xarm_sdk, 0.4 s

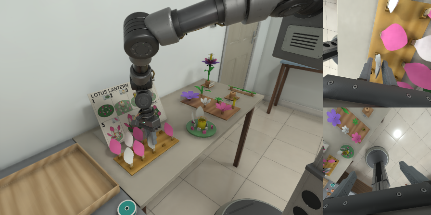R 341 -157 613, 0 0 -100, -20 -98 0, 110. L 331 528 70, -17 -9 -98, 89 42 -19, 24. Base. Camera -318 726 623, 82 -31 -49, -35 -94 0
right.set_servo_cartesian([341.2, -157.1, 613.3, 180.0, 0.1, -11.4])
right.set_gripper_position(850)
left.set_servo_cartesian([330.5, 528.3, 69.8, -169.0, 0.3, 115.4])
left.set_gripper_position(189)
base.move(0.0, 0.0, 0.0)

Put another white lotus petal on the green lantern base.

right.set_servo_cartesian([341.3, -157.1, 613.3, 180.0, 0.1, -11.4])
left.set_servo_cartesian([330.7, 528.4, 69.6, -168.6, 0.0, 115.4])
left.set_gripper_position(3)
base.move(-0.1, 0.0, 0.0)
